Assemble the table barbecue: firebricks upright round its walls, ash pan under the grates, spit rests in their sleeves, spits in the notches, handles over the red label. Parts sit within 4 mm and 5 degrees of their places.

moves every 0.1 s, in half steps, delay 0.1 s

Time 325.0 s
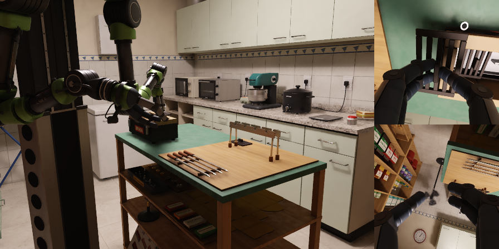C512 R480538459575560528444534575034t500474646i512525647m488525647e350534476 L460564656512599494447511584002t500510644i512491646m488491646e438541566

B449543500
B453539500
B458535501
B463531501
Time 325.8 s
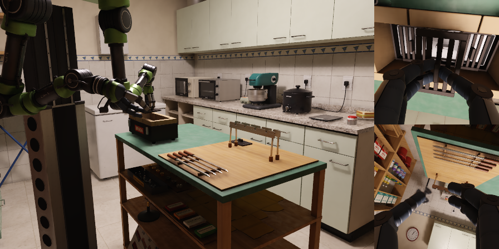C512 R463538499575560528444535575034t500474646i512525647m488525647e333534518 L443564696512599494447511584002t500510644i512491646m488491646e420541607

hold
hold
hold
hold
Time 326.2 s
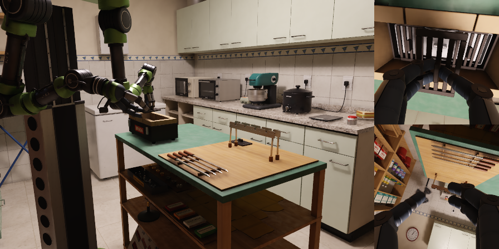C512 R463538499575560528444534576034t500474646i512525647m488525647e332534521 L443564696512599495447511584002t500510644i512491646m488491646e419541610

hold
hold
hold
hold
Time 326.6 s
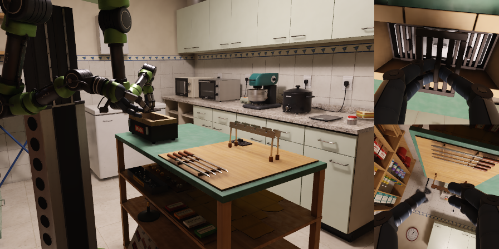C512 R463538499575560528444534575034t500474646i512525647m488525647e332534520 L443564697512599494447511584002t500510644i512491646m488491646e419541610

hold
L506516488499500497500
L512534481497502496500
L512536481496502495500
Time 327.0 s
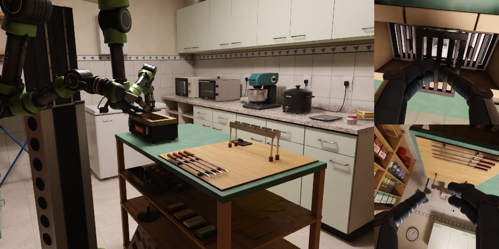C512 R463538499575560528444534575034t500474646i512525647m488525647e332534520 L443565696512599494447511584002t500510644i512491646m488491646e419541610

hold
L501508494
hold
hold
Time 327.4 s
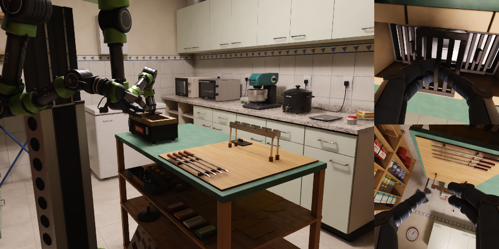C512 R463538499575560528444534575034t500474646i512525647m488525647e332534520 L445570694514599492448514585002t500510644i512491646m488491646e418541607

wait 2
L497498501
L497504501
L497512501
L498514499t500478488i500521489
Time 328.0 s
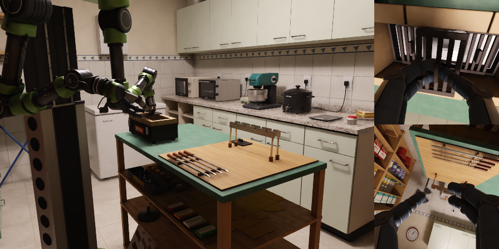C512 R463538499575560528444534575034t500474646i512525647m488525647e332534520 L445570694514599492448514585002t500510644i512491646m488491646e418541607

L498514499
L498514499496500503500
L500520500494500508500
L502538501493500510500
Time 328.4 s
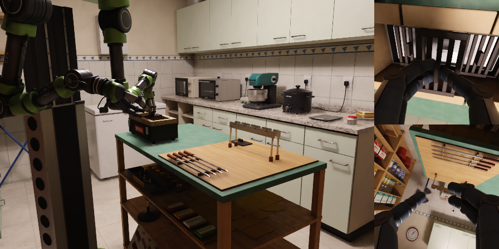C512 R463538499575560528444534575034t500474646i512525647m488525647e332534520 L445573694513599492448514584002t500510644i512491646m488491646e418541607

L502558501495500509500
L502574501
L500576500
L498568499
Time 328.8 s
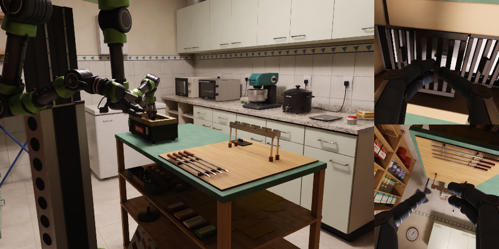C512 R463538499575560528444534575034t500474646i512525647m488525647e332534520 L445582695509599489448514584002t500510644i512491646m488491646e418541607

L499552497
L499532497
L499516497500500500500
L498504499
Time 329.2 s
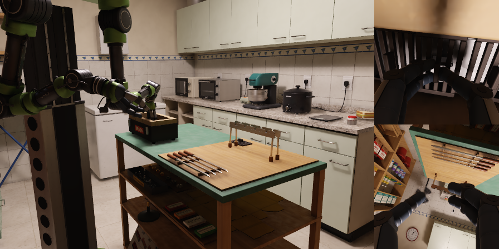C512 R463538499575560528444534575034t500474646i512525647m488525647e332534520 L445591694509599489448514584002t500510644i512491646m488491646e418541606

hold
hold
hold
L504496488
L512498477
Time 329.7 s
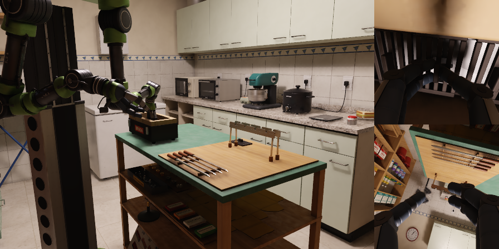C512 R463538499575560528444534575034t500474646i512525647m488525647e332534520 L445591694508599489448514584002t500510644i512491646m488491646e418541606

L517498468
L518498465
L518496466
L517496473
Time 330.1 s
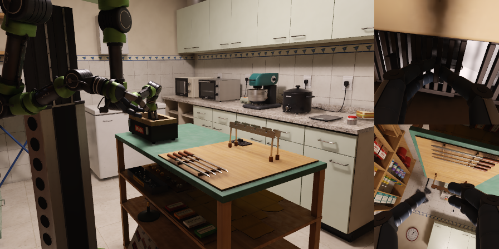C512 R463538499575560528444534575034t500474646i512525647m488525647e332534520 L447591690508599489448514584002t500510644i512491646m488491646e417541604

L511496479
L508498484
hold
L502498496
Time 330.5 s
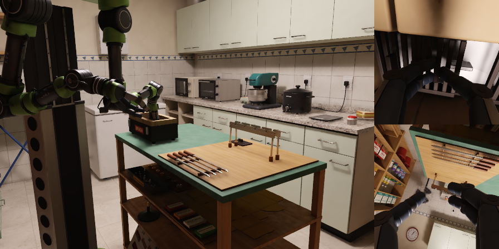C512 R463538499575560528444534575034t500474646i512525647m488525647e332534520 L449591687508599489448514584002t500510644i512491646m488491646e415541602

L492496511
L481496528
L471496543
L465498550
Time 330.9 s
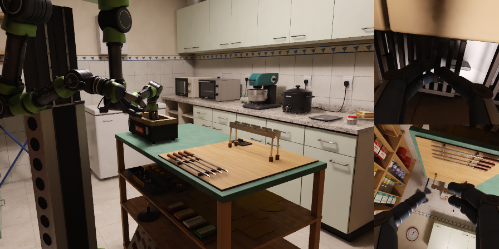C512 R463538499575560528444534575034t500474646i512525647m488525647e332534520 L448591689509599489448514584002t500510644i512491646m488491646e416541602

L464498551
L464498551
L469496547
L473496540
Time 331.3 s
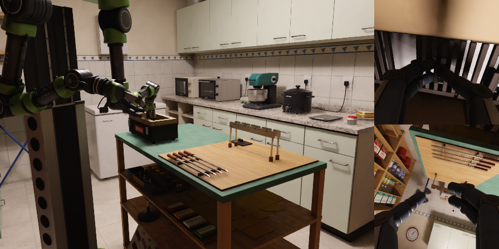C512 R463538499575560528444534575034t500474646i512525647m488525647e332534520 L443591697509599488448515584002t500510644i512491646m488491646e418541607

L477496531
L483496525
L487498516
L492498511
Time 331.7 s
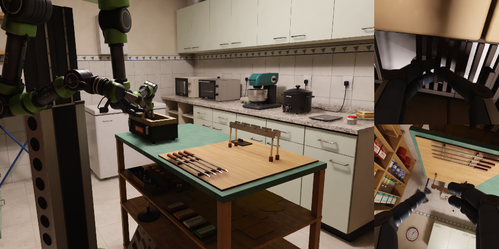C512 R463538499575560528444534575034t500474646i512525647m488525647e332534520 L440591702509599488448514584002t500510644i512491646m488491646e419541611

L495498506
L496496503
L498498499
hold
hold
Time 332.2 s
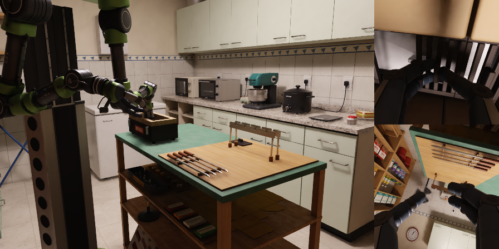C512 R463538499575560528444534575034t500474646i512525647m488525647e332534520 L439591703509599489448514584002t500510644i512491646m488491646e420541612

L499500497t500489495i500511495m500511495
Lt500499500i500501500m500501500
Lt500501500i500499500m500499500
Lt500502500i500497500m500497500
Lt500502500
Lt500502500
hold
Lt500503500
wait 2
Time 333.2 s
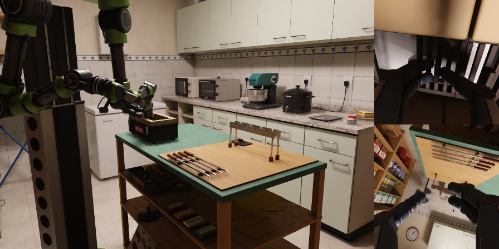C512 R463538499575560528444534575034t500474646i512525647m488525647e332534520 L439591703509599489448514584008t500513643i512488646m488488646e420541612

L498490499
L498474499t500503501
L500444500
L500408500t500500501i500498500m500498500
L504382497500502500500
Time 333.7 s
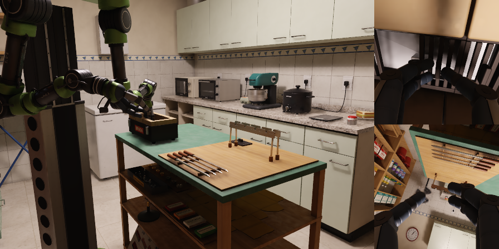C512 R463538499575560528444534575034t500474646i512525647m488525647e332534520 L439587703509599489448514584011t500515644i512488646m488488646e420541612

L510368494500504500500t500500501m500498500
L534384482500512500500
L572418465500524500500t500501501i500499500m500499500
L606454452500536500500
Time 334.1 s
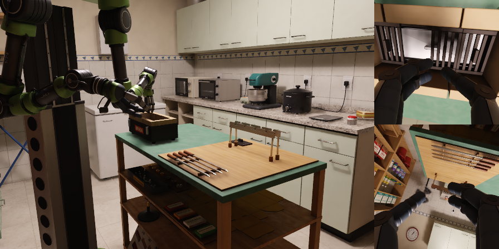C512 R463538499575560528444534575034t500474646i512525647m488525647e332534520 L442568702508599489450513586013t500515645i512486646m488486646e421541616

L628478440499544502500
L637492436500546500500
L640496435498548499500
L640500435498548499500
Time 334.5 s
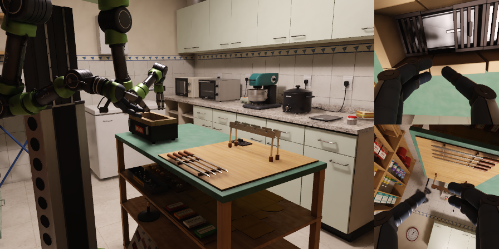C512 R463538499575560528444534575034t500474646i512525647m488525647e332534520 L461564693504599488471513595014t500516646i512485646m488485646e423541615

L640500435498548499500
L638500434500548500500
L640500435501548498500
L641500433501548498500
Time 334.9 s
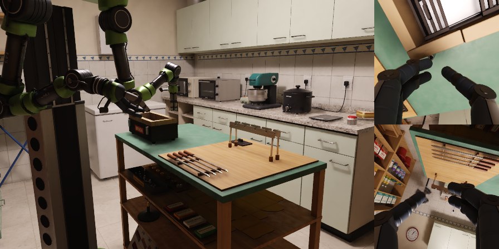C512 R463538499575560528444534575034t500474646i512525647m488525647e332534520 L483564683500599487496513599014t500516646i512485646m488485646e427541616

L641500433501548498500
L641498433499548497500
L640498435499548497500
L640498435499548497500
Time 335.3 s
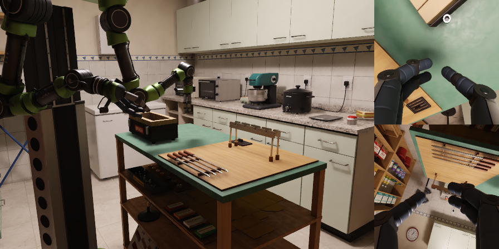C512 R463538499575560528444534575034t500474646i512525647m488525647e332534520 L505564672497599488522513597014t500516646i512485646m488485646e434539619

L640498435501548498500
L640498435501548498500
L640498435501548498500
L638498434501548498500
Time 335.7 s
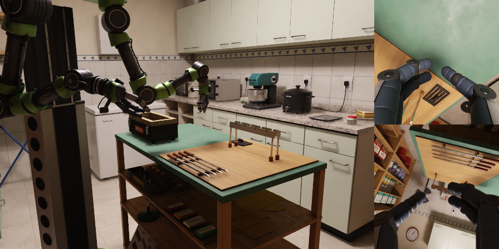C512 R463538499575560528444534575034t500474646i512525647m488525647e332534520 L527564662494599489546512588014t500516646i512485646m488485646e446536620

L638498434501548498500
L638498434501548498500
L638498434499548497500
L638496434499546497500
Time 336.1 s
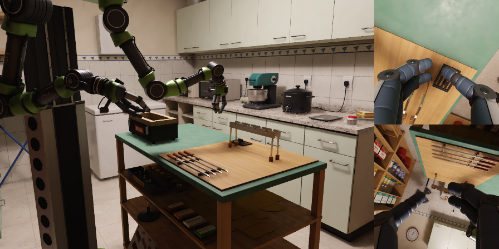C512 R463538499575560528444534575034t500474646i512525647m488525647e332534520 L549564652491599492567512573014t500516646i512485646m488485646e460531621

L638496434500546496500
L616496446500540496500
L575496465
hold
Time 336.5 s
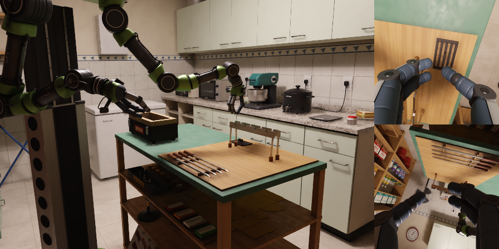C512 R463538499575560528444534575034t500474646i512525647m488525647e331534520 L570564642490599494583512555014t500516646i512485646m488485646e476521619

hold
L498498499
hold
hold
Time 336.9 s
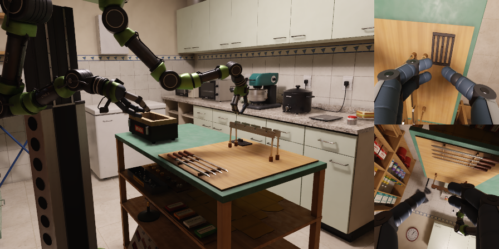C512 R463538499575560528444534575034t500474646i512525647m488525647e331533520 L573564641491599494585511552014t500516646i512485646m488485646e479519619

hold
hold
L496498500
hold
hold
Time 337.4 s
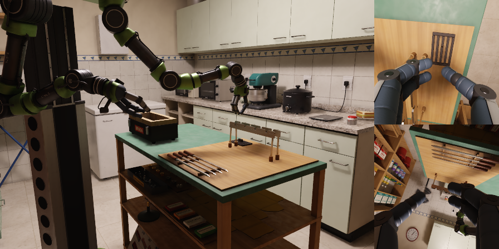C512 R463538499575560528444534575034t500474646i512525647m488525647e331534520 L573564641491599494585511552014t500516646i512485646m488485646e478519619

hold
hold
hold
B505498500
B511495500
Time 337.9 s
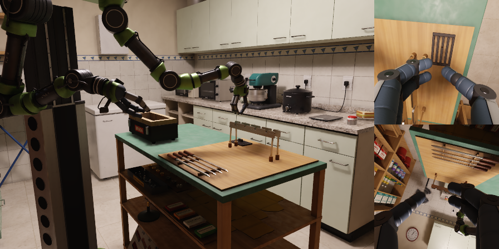C512 R463538499575560528444534575034t500474646i512525647m488525647e331533520 L572564641491599494585511552014t500516646i512485646m488485646e478519619

L499498497 B513494500
hold
hold
L493496505500500500500
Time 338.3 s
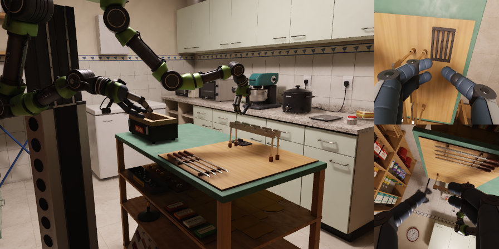C512 R467539495575560528444534576034t500474646i512525647m488525647e334534517 L576564637491599494585511552014t500516646i512485646m488485646e481519616

hold
hold
hold
hold
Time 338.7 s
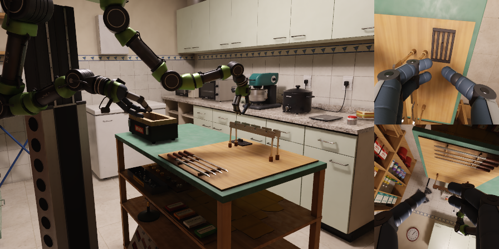C512 R465538497575560528444535575034t500474646i512525647m488525647e334533517 L574564639491599494585511552014t500516646i512485646m488485646e481519616

hold
hold
hold
hold
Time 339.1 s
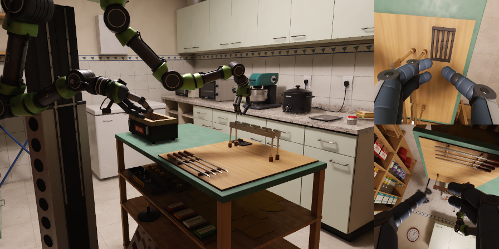C512 R466539495575560528444534576034t500474646i512525647m488525647e334534517 L575564638490599494585511552014t500516646i512485646m488485646e481519616

hold
hold
L497538496t500502500i500498500m500498500
L497576496
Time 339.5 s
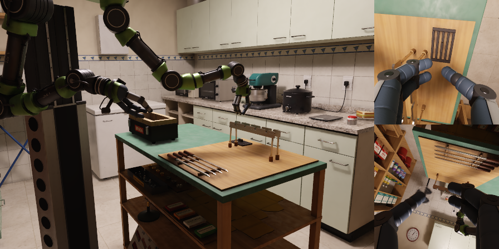C512 R466538496575560528444534575034t500474646i512525647m488525647e334533517 L575564638491599494585511552014t500516646i512485646m488485646e481519616

L495610497
L496622500
L494624499
L494622499
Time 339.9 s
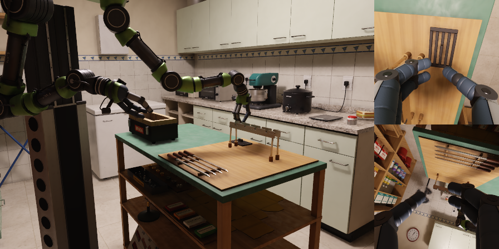C512 R466538496575560528444534575034t500474646i512525647m488525647e334534517 L575578638490599494585512552017t500518646i512483646m488484647e480519616

L495604497
L496584498
L496562498
L496546498
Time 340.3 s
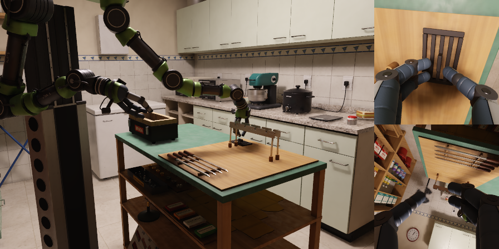C512 R466538496575560528444534575034t500474646i512525647m488525647e334533517 L574596638490599494585512552018t500518646i512483646m488483647e482518616

L496530500
hold
hold
hold
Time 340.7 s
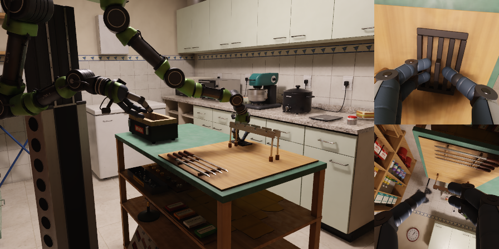C512 R466538496575560528444534575034t500474646i512525647m488525647e334533517 L575602638491599494585511552016t500517645i512483646m488483647e485515617

hold
Lt500497500i500503500m500504500
Lt500496500i500504500m500505500
Li500504500m500505500
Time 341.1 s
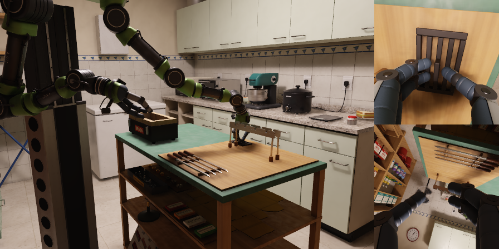C512 R466538496575560528444534575034t500474646i512525647m488525647e334534517 L575602638491599494585511552014t500515645i512484646m488485647e485515617

Lt500496501i500504500m500505500
Lt500497501i500504500m500505500
Lt500496501i500504501m500501500
Lt500501500i500505500
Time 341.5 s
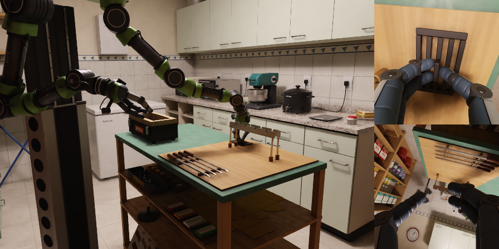C512 R466538496575560528444534575034t500474646i512525647m488525647e334534517 L575602638491599494585511552005t500511646i512489647m488489647e485515617

Lt500495498i500503499m500505498
Lt500485492i500511494m500514494
Lt500475486i500518490m500521490
Lt500473484i500520489m500522489
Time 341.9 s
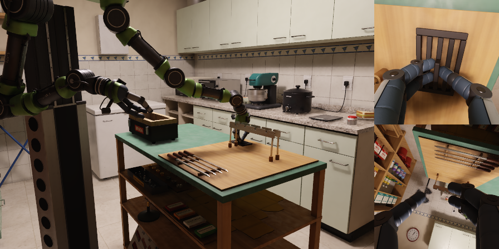C512 R466538496575560528444534575034t500474646i512525647m488525647e334534517 L575602638491599494585511552003t500510645i512490646m488490646e485515617

hold
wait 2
L496494498
L496482498
L498462499
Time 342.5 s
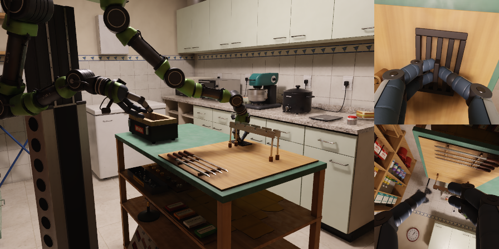C512 R466538496575560528444534575034t500474646i512525647m488525647e334533517 L574602638491599494585511552002t500509644i512491646m488491646e485516617

L500426500
L500392500
L496368498
L496358498
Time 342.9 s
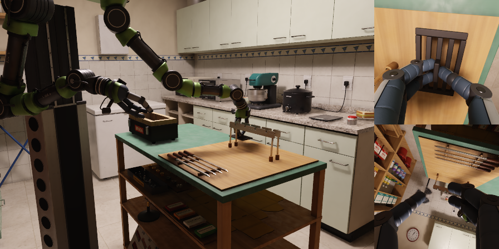C512 R466538496575560528444534575034t500474646i512525647m488525647e334533517 L575592638491599494585511552002t500509644i512491646m488491646e481519616

L496356498
L493360501
L476374508500492500500
L450396519500484500500
